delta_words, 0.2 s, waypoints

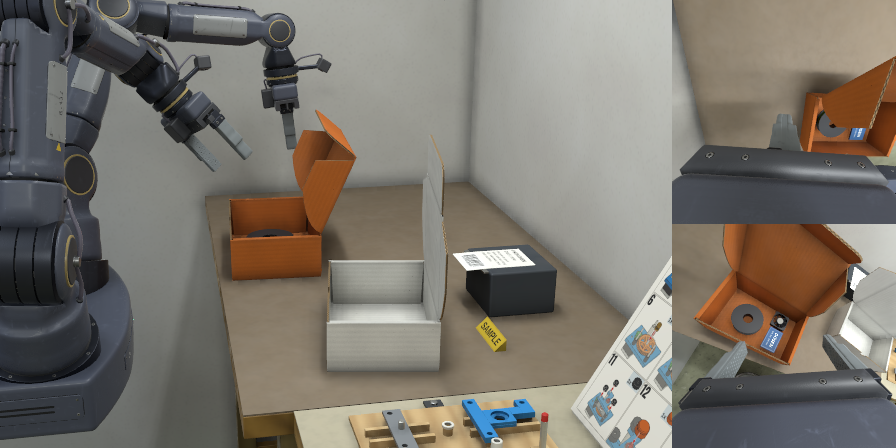R -188 405 1555, 64 76 8, 54 -38 -75, 110. L -91 443 1816, 13 99 -8, 11 -9 -99, 0. Base. Camera 1459, 0 32 95, 100 0 0

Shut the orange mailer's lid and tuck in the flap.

R left 26 down 43 away 10 tipaway 11 cw 14 tipleft 2 L right 65 up 9 away 3 tipright 2 open 1 B500500500
